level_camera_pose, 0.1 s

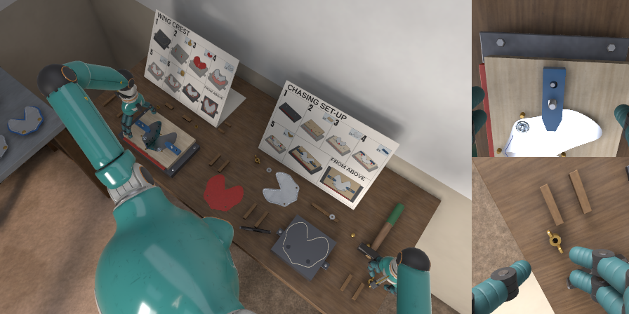R 412 1157 194, 0 100 0, -51 0 86, 34, tips 0 -26 145, 12 25 146, -12 25 146. L -389 1188 783, 1 100 -5, 63 3 77, 118, tips 0 68 147, 12 -67 148, -12 -67 148. Base. Camera 1266, -2 88 47, 100 2 0
R603789298500600500449500586034t500500500i500500500m500500500 L403797446501600495563503577118t500500500i500500500m500500500 B500500500

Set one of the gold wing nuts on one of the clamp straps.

L403797446501600495563503577126t500507498i500493499m500493499
